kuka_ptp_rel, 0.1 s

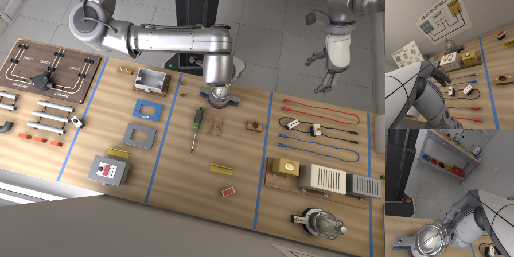R joints 68 25 -65 99 103 -75 -57, 489 88 1024, -2 1 -100, -73 68 2, 13, tips 16 33 134, 25 62 135, 7 62 135, -11 47 60. L joints 106 89 -123 124 -129 49 -92, 514 379 1082, -1 0 -100, -97 -26 1, 87, tips 10 1 134, 26 -102 136, 7 -102 135, -11 -44 71. Torso joints 854. Base. Camera 865 -52 1675, -27 2 -96, 2 100 2

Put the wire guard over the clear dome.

R: PTP_REL {A1 -0.09, A2 -0.07, A3 -0.04, A4 -0.11, A5 -0.21, A6 0.25, A7 0.38}
R: GRIP(0.0)
L: GRIP(87.6)
